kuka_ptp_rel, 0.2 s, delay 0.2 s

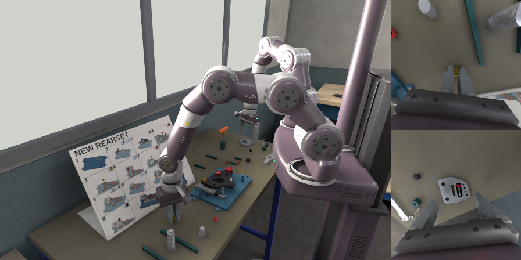R joints 53 23 41 100 1 17 75, 260 -453 52, 0 0 -100, 78 -62 0, 89. L joints 7 41 31 84 1 24 -58, 464 234 17, 0 0 -100, 77 64 -1, 15. Torso joints 737. Base. Camera 228 864 623, 23 -89 -39, -97 -25 0

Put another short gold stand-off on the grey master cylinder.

L: PTP_REL {A1 -3.19, A2 -6.20, A3 0.62, A4 5.24, A5 0.00, A6 0.33, A7 3.20}
L: GRIP(0.0)
